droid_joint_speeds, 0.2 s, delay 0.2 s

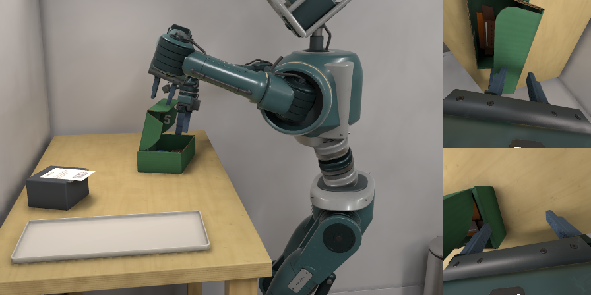R joints 80 45 -77 99 -94 83 -136, 496 -160 66, 11 22 -97, 19 -96 -19, 110. L joints 112 23 -93 98 -88 76 -7, 495 10 211, 37 -19 -91, 93 15 35, 40. Torso joints 394. Base. Camera -158 1500 512, 28 -92 -27, -96 -29 0

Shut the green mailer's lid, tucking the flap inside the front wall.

[0.00, 0.00, 0.00, -0.01, 0.00, 0.00, 0.00, 0.00, -0.14, 0.01, -0.14, 0.34, -0.28, -0.15, 0.36, 0.63, 0.001, 0.000, 0.000, 0.00]
